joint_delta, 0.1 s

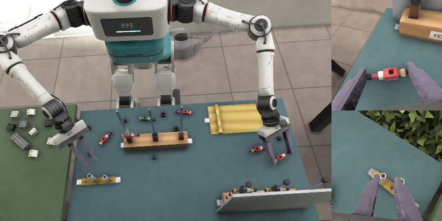R joints 106 46 -123 96 -98 24 23, 629 -162 830, 57 41 -71, 58 -82 0, 30. L joints 92 71 -122 74 -127 28 64, 594 635 744, 62 34 -71, 48 -88 0, 82. Torso joints 250. Base. Camera 943 182 1835, -47 -3 -88, 1 100 -4

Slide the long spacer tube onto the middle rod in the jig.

R457462502412536471459500 L564547515605484585487490 T501 B500500500
